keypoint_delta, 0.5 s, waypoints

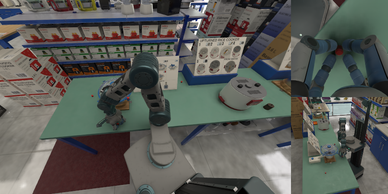R -204 670 297, 0 100 0, -8 0 100, 24, tips 0 -20 158, 21 0 158, 0 23 158, -23 0 157. Base. Head -28 51. Camera 1551, 0 78 63, 100 0 0

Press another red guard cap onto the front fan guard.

R500501500498499524502499476t500507499i489500499m500495499r509500500 B500500500 E501500
